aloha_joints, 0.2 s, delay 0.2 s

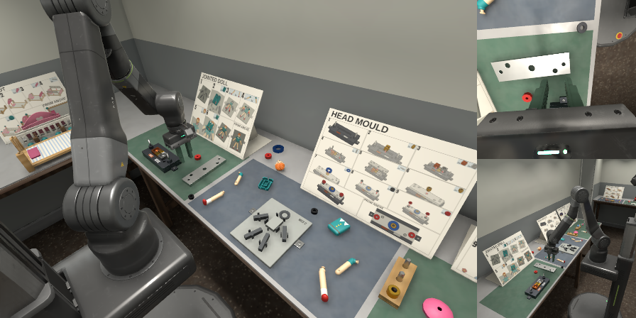R joints -43 37 106 0 36 133, 392 225 115, 0 1 -100, -100 -1 0, 28. Torso joints 484. Base. Camera 35 -532 687, 50 62 -60, 72 -69 -11
[-0.756, 0.647, 1.856, 0.009, 0.633, 2.313, 0.25, 0.484, 0.000, 0.000, 0.000]

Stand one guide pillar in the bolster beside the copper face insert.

[-0.481, 0.619, 1.944, 0.001, 0.576, 2.044, 0.25, 0.484, 0.000, 0.000, 0.000]
